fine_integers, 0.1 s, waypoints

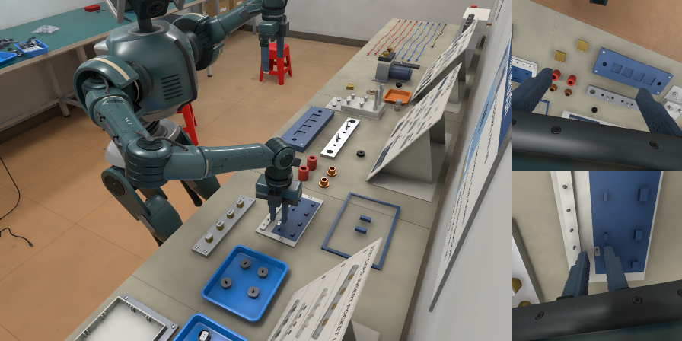R 495 -180 31, 0 1 -100, 100 5 0, 21. L 344 172 322, 0 0 -100, 0 100 0, 110. Base. Camera 740 -846 725, -33 73 -60, 92 40 -3
49521,-17965,3126,-21600,-22780,-123,2056,34446,17203,32168,-25,31416,-16,11000,0,0,0

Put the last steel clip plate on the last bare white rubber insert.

49351,-17977,3363,-16101,-26954,16,2056,34443,17144,32141,-27,31416,-16,11000,50,-53,3
